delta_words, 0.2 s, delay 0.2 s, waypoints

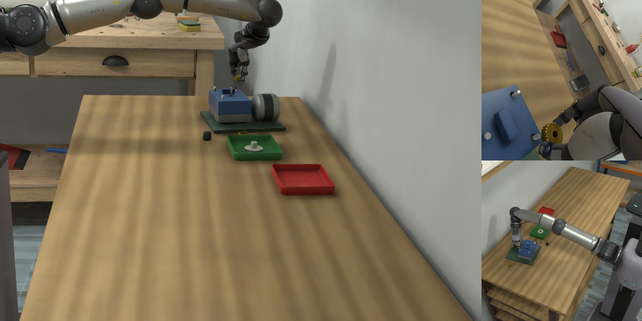R 12 434 1841, 0 100 1, -56 -1 83, 12, tips 11 22 104, 13 54 105, 6 38 52, -8 36 46. Base. Camera 549, 1 34 94, 100 -4 0

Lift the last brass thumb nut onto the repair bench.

R down 1 close 12t502509498i501490497m500499502r500500500 B500500500
